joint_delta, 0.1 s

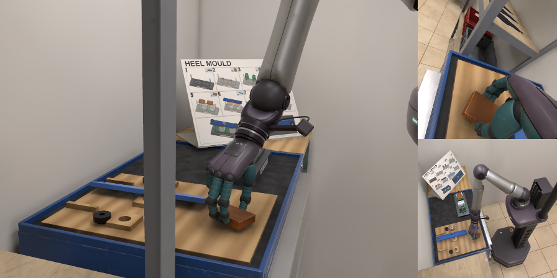R joints 21 57 16 115 -92 -24 14, 442 73 34, 2 1 -100, 40 92 1, 43, tips 15 17 124, 24 76 125, 6 76 125, -10 40 63, -21 39 58. Torso joints 930. Base. Camera 253 762 357, 32 -91 -25, -94 -34 3

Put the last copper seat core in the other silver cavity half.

R495467495513472492542485t503532491i498481496m499483495r500500497l501500498
